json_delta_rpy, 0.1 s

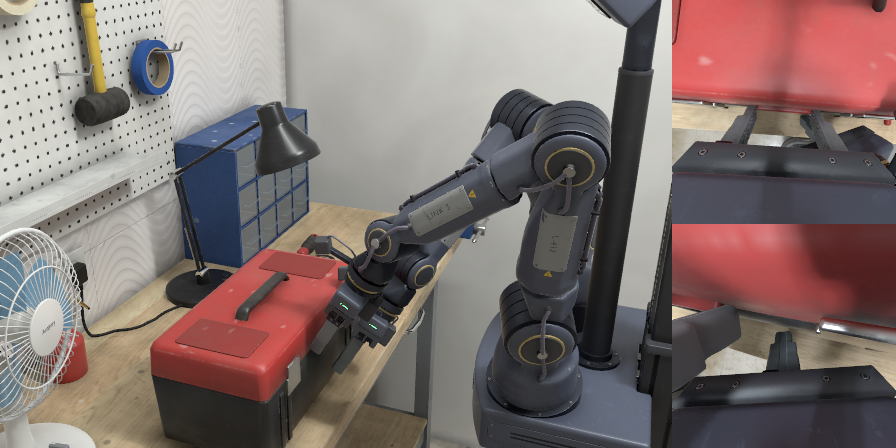R 389 220 43, 45 38 -81, 31 -92 -26, 0. L 392 269 135, 50 0 -87, 0 -100 0, 70. Camera -38 1277 789, 35 -85 -38, -93 -38 -1

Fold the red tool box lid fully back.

{"right": {"position": {"x": 2.7, "y": -0.1, "z": -0.4}}, "left": {"position": {"x": 0.1, "y": -0.6, "z": 1.1}, "grip": 0.50}}
